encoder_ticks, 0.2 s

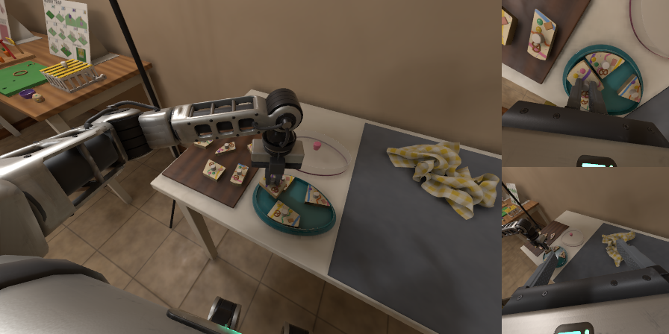R joints -15 60 72 120 -70 90 -15, 325 -406 385, 75 49 -44, 54 -84 0, 110. L joints 66 23 -75 97 -112 97 84, 424 57 69, 0 0 -100, 24 -97 0, 14. Torso joints 407. Base. Head 17 49. Camera 114 23 476, 62 19 -76, 29 -96 0
1882,2727,2871,3408,1254,3075,1874,110,2796,2307,1191,3156,774,3156,3004,14,407,0,0,2048,2240,2609

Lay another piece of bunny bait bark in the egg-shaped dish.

1882,2727,2872,3408,1254,3075,1874,110,2794,2306,1190,3155,771,3153,3003,9,407,0,0,2048,2239,2608
